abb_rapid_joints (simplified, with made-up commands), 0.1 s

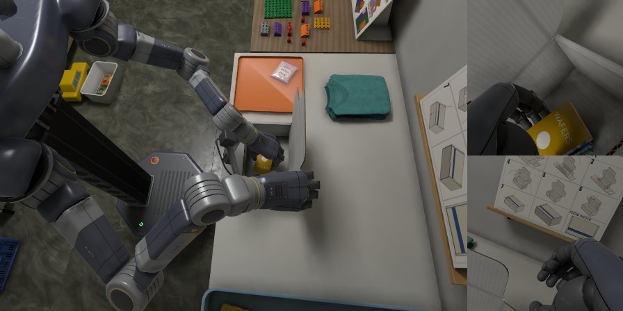R joints 40 70 -50 93 52 -73 38, 619 -155 321, 27 37 -89, 96 0 29, 26, tips 15 26 124, 21 67 125, 4 67 125, -13 68 122, -27 70 109. L joints 14 48 -67 83 19 -74 44, 552 -5 45, 0 1 -100, -98 21 0, 50, tips 15 -13 124, 21 -78 125, 4 -78 125, -13 -78 122, -27 -73 109. Torso joints 527. Base. Camera 547 -346 901, -11 38 -92, 99 9 -8
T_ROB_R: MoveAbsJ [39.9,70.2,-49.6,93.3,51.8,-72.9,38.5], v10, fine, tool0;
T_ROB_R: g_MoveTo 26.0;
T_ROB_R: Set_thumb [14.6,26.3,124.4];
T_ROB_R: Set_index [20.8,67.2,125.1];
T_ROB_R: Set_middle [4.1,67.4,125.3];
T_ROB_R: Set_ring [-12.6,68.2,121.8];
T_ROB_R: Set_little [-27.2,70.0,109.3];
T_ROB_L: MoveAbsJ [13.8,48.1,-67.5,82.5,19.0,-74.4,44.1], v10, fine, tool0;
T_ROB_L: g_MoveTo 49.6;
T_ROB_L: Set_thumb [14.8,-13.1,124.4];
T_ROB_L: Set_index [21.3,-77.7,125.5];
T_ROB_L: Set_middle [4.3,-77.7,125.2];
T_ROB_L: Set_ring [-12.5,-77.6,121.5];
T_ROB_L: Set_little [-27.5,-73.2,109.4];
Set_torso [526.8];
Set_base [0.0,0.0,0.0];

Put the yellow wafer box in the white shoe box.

T_ROB_R: g_MoveTo 26.1;
T_ROB_R: Set_thumb [14.7,26.1,124.4];
T_ROB_R: Set_index [20.8,67.4,125.2];
T_ROB_R: Set_middle [4.2,67.1,125.6];
T_ROB_R: Set_ring [-12.6,68.2,121.9];
T_ROB_R: Set_little [-27.2,70.1,109.3];
T_ROB_L: MoveAbsJ [13.9,47.9,-67.5,82.4,18.7,-74.1,44.1], v20, fine, tool0;
T_ROB_L: g_MoveTo 52.7;
T_ROB_L: Set_thumb [14.7,-10.7,124.4];
T_ROB_L: Set_index [21.3,-79.8,125.5];
T_ROB_L: Set_middle [4.3,-79.8,125.2];
T_ROB_L: Set_ring [-12.6,-79.7,121.6];
T_ROB_L: Set_little [-27.5,-76.2,109.4];
